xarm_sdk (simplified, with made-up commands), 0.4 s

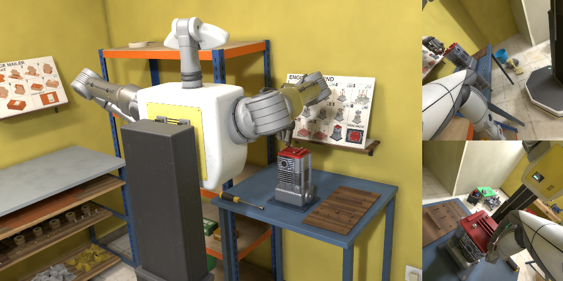R 617 -6 242, 1 0 -100, -97 -26 -1, 0, tips 18 42 123, 19 61 123, 7 49 68, -11 47 61. L 311 360 117, 0 0 -100, -30 95 0, 74, tips 9 10 133, 16 -112 134, 6 -47 81, -11 -43 72. Base. Camera -827 -788 817, 73 61 -31, 62 -78 -8
right.set_servo_cartesian([617.4, -5.6, 241.9, -179.4, -0.3, -75.1])
right.set_gripper_position(0)
right.move_thumb(18.2, 41.6, 122.6)
right.move_index(19.2, 61.0, 123.4)
right.move_middle(6.6, 48.8, 68.3)
right.move_ring(-10.7, 46.5, 60.9)
left.set_servo_cartesian([311.3, 360.1, 116.6, 179.8, 0.1, -162.5])
left.set_gripper_position(604)
left.move_thumb(8.7, 10.2, 133.0)
left.move_index(16.4, -112.5, 134.2)
left.move_middle(6.2, -46.8, 80.7)
left.move_ring(-10.7, -43.4, 71.9)
base.move(0.0, 0.0, 0.0)

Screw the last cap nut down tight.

right.set_servo_cartesian([618.3, -7.9, 239.8, -179.6, -0.1, -123.8])
right.move_thumb(19.1, 53.9, 117.2)
right.move_index(20.6, 50.8, 118.5)
right.move_middle(6.6, 48.6, 68.5)
right.move_ring(-10.7, 46.5, 59.9)
left.set_servo_cartesian([311.3, 360.0, 116.5, 179.8, 0.1, -162.5])
left.set_gripper_position(606)
left.move_thumb(8.8, 10.4, 133.3)
left.move_index(16.6, -112.6, 134.2)
left.move_ring(-10.7, -43.4, 71.8)
